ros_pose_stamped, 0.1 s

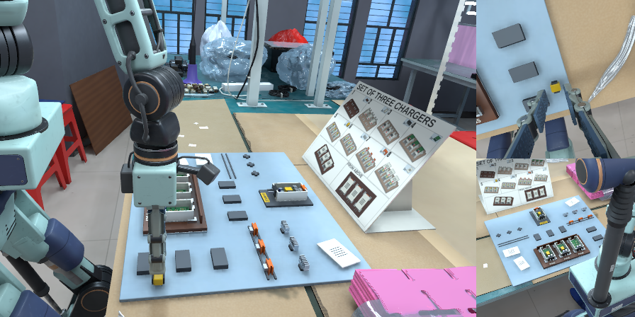R 302 -214 74, 0 0 -100, -8 -100 0, 30. Base. Camera 290 -722 489, 24 88 -41, 97 -23 8
pose: {position: {x: 0.3021, y: -0.2135, z: 0.0738}, orientation: {x: 0.999, y: -0.038, z: 0.001, w: 0.001}}
gripper: {position: 0.0303}
base: {forward: 0.0000, left: 0.0000, turn_left: 0.000}

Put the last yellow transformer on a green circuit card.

pose: {position: {x: 0.3026, y: -0.2129, z: 0.0709}, orientation: {x: 0.999, y: -0.036, z: 0.001, w: 0.003}}
base: {forward: 0.0000, left: -0.0001, turn_left: 0.000}
